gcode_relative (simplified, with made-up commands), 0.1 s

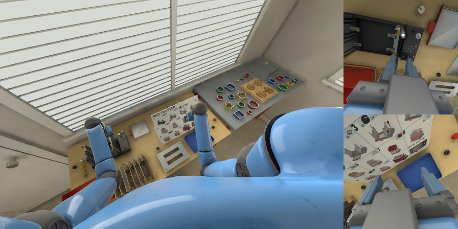R 479 -276 247, 29 -4 -96, -13 -99 1, 94. L 517 309 189, 1 0 -100, 22 -98 1, 27. Base. Camera 99 -19 959, 54 -15 -83, -27 -96 0

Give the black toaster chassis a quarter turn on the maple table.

T2 G91 G1 X-0.3 Y5.9 Z-2.3
